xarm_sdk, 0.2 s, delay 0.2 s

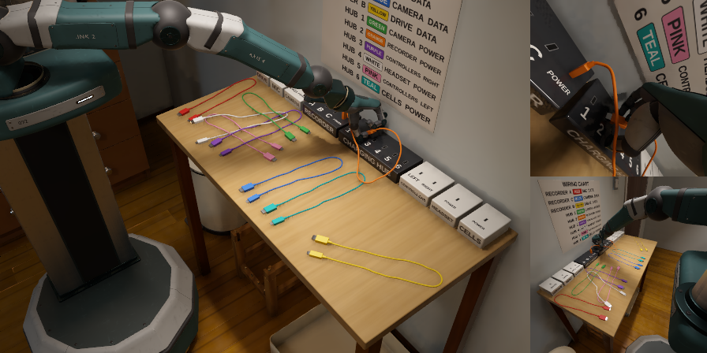R 422 714 42, 37 9 -92, 7 99 12, 10, tips 17 29 106, 17 65 108, 6 43 75. Base. Camera 1156 -80 897, -62 39 -68, 57 82 -5
arm.set_servo_cartesian([422.1, 713.7, 41.7, 172.3, 21.2, 173.4])
arm.set_gripper_position(92)
arm.move_thumb(17.3, 28.9, 106.3)
arm.move_index(17.4, 65.3, 107.8)
arm.move_middle(6.1, 43.2, 74.6)
base.move(0.0, 0.0, 0.0)

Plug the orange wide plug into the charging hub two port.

arm.set_servo_cartesian([422.0, 713.7, 41.8, 172.3, 21.3, 173.4])
arm.set_gripper_position(30)
arm.move_thumb(17.3, 33.9, 106.3)
arm.move_index(17.4, 60.3, 107.8)
arm.move_middle(5.9, 43.7, 74.8)
